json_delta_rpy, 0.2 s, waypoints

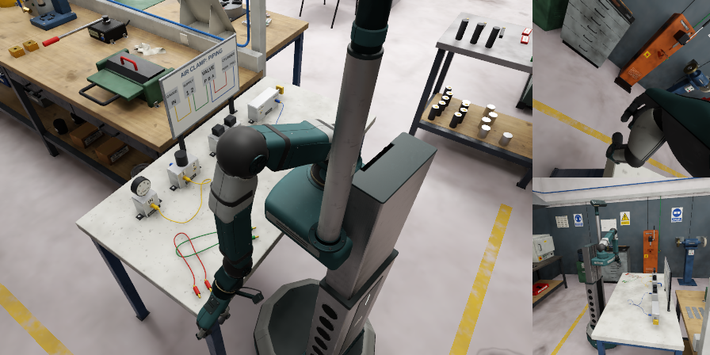R 76 445 67, 1 -4 -100, 5 100 -3, 13, tips 17 27 106, 17 66 108, 6 43 74. Base. Camera -317 636 1105, 49 -49 -72, -71 -70 0

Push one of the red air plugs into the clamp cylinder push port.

{"arm": {"position": {"x": 0.1, "y": 0.1, "z": 0.0}, "rotation": {"roll": 0.0, "pitch": 0.2, "yaw": 0.1}, "thumb": {"thumb_x": 0.0, "thumb_y": -0.7, "thumb_z": 0.3}, "index": {"index_x": 0.3, "index_y": 0.0, "index_z": -0.2}, "middle": {"middle_x": 0.0, "middle_y": 0.1, "middle_z": 0.2}}, "base": {"forward": 22.2, "left": -1.0, "turn_left": -5.4}}
